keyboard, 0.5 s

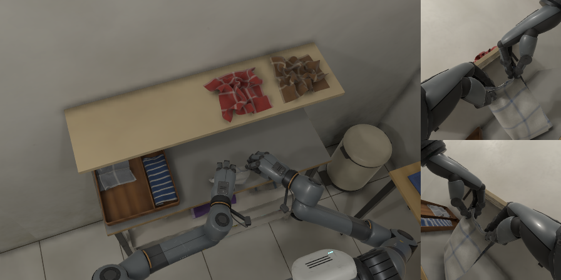R 170 1278 601, -51 75 41, -58 -66 48, 0, tips 15 39 125, 24 51 125, 6 52 126, -13 48 121. L 95 1278 577, 7 75 66, -9 66 -74, 0, tips 18 -41 122, 24 -57 123, 6 -58 124, -13 -54 121. Base. Camera 1501, 2 88 48, 100 -3 0

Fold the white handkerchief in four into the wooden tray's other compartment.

R> a37 r39 s22 q1 L> a37 r39 s21 q1 x1
